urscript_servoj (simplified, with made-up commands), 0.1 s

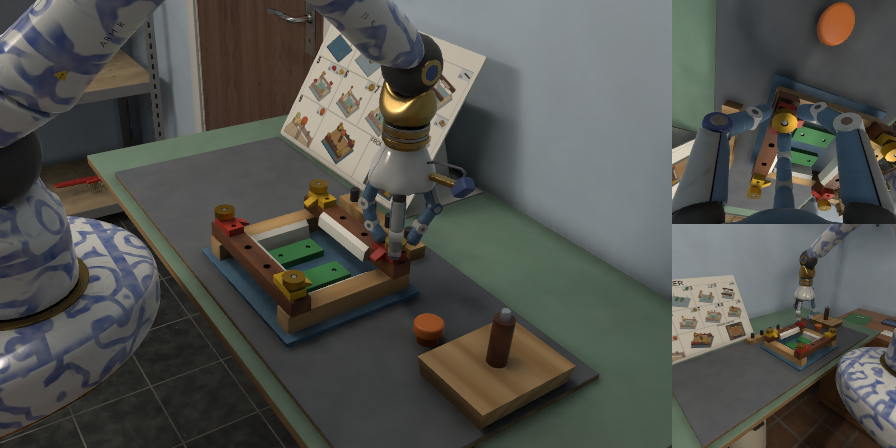R joints 35 38 28 100 -21 48 -166, 530 -106 98, 2 2 -100, -98 18 -2, 35, tips 0 -25 147, 22 13 146, -22 13 147. Torso joints 580. Base. Camera 1 -744 609, 48 71 -51, 84 -54 3
servoj([0.6039, 0.6557, 0.4970, 1.7376, -0.3723, 0.8296, -2.9002])
rq_move(192)
set_thumb([0.000, -0.025, 0.147])
set_index([0.022, 0.013, 0.146])
set_middle([-0.022, 0.013, 0.147])
set_torso([0.580])
set_base([0.000, 0.000, 0.0000])

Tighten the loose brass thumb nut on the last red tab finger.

servoj([0.6116, 0.6572, 0.5059, 1.7376, -0.3788, 0.8316, -2.8923])
rq_move(204)
set_thumb([0.000, -0.020, 0.147])
set_index([0.019, 0.011, 0.147])
set_middle([-0.018, 0.011, 0.147])
